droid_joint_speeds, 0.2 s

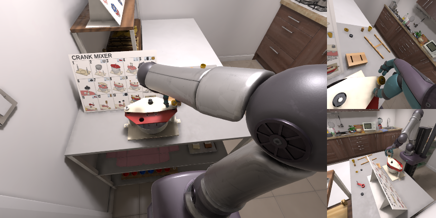R joints 8 3 35 113 -43 69 106, 427 54 158, 1 0 -100, 48 -88 0, 46, tips 15 15 125, 25 75 125, 6 76 126, -10 40 66, -21 39 59. Torso joints 614. Base. Camera 16 146 634, 62 -7 -78, -11 -99 0

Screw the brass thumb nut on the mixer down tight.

[0.08, -0.23, -0.07, 0.19, 0.06, -0.47, -0.61, 0.56, 0.000, 0.000, 0.000, 0.000, 0.000, 0.000, 0.000, 0.000, 0.000, 0.000, 0.000, 0.000, 0.000, 0.000, 0.000, 0.000, 0.000, 0.000, 0.00]
